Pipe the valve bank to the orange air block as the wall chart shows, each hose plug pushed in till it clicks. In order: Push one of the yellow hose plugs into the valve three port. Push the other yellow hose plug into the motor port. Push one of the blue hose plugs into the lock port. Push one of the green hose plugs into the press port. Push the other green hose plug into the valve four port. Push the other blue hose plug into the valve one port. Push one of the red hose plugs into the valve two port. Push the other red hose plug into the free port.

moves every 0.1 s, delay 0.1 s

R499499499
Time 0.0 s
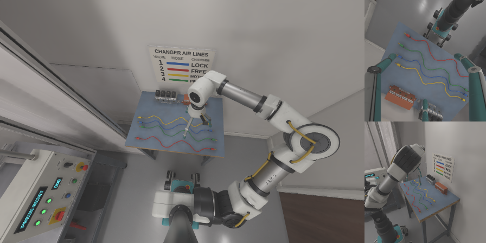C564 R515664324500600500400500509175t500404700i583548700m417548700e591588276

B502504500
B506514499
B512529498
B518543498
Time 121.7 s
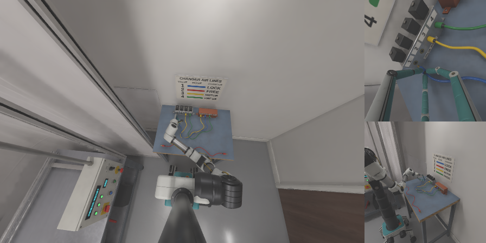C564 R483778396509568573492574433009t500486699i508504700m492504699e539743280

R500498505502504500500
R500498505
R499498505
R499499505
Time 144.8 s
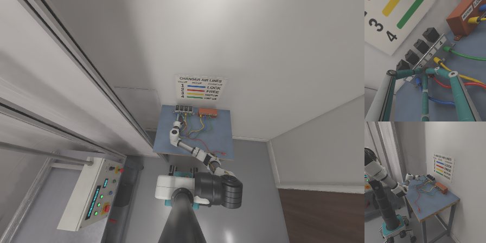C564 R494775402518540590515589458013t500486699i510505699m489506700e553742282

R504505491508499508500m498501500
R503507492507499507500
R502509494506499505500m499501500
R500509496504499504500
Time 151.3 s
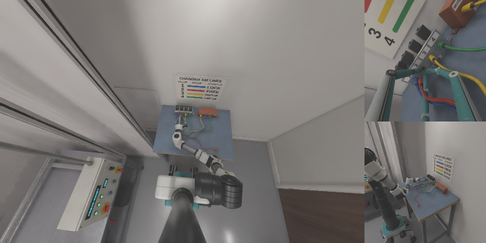C564 R495779401512531594504595469010t500485699i508504700m493505700e557743280

R491488490499496501500
R485485487498494501500
R479487484497491501500
R475490484495489501500
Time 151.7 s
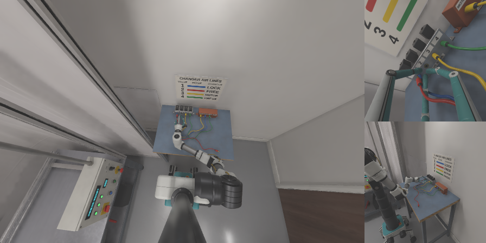C564 R492775399507532594504594467010t500485699i508504700m493505700e559743278

R474494483494487501500
R474496483494486501500
R475499483494486501500
R476500483494486501500
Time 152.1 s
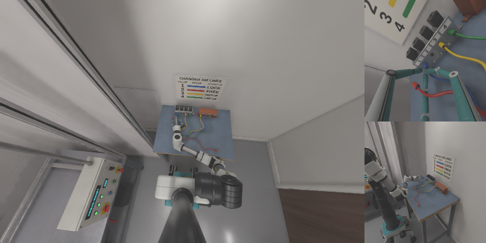C564 R483774393493538592508592462010t500485699i508504700m492505700e562743277

R477501483493486501500
R478503483493486500500
R479504483491487499500
R480505484490488498500
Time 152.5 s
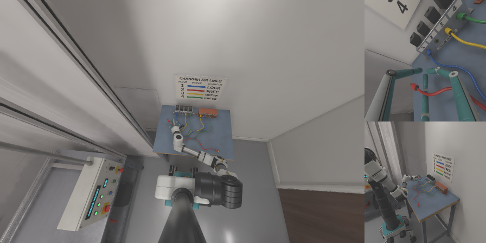C564 R474775387479545587514589457010t500484699i508504700m492505700e566742278

R481506486489489498500
R482508487488490497500
R485508489488493497500
R487507491489494497500
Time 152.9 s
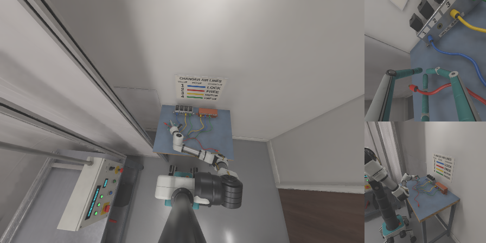C564 R468779382470556577522583448010t500484699i508504700m492505700e568740281

R490506493492496498500
R494503496494498498500
hold
R498500498
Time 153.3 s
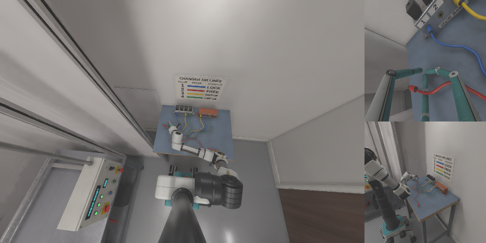C564 R465781380468564570526577442010t500484699i508504700m492505700e567738285

hold
hold
hold
R500498500499500499500i505503500m495503500
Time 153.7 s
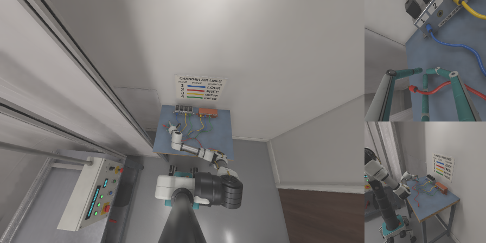C564 R465781380469565570527576441010t500484699i508504700m492505700e567738286

R501496500496500498500t500495500i510506500m490505500
R504493500493500496500t500489500i514508500m486508500
R506492500489499495500t500485500i515509500m485508500
R507492499487499494500t500484500i515509500m485509500
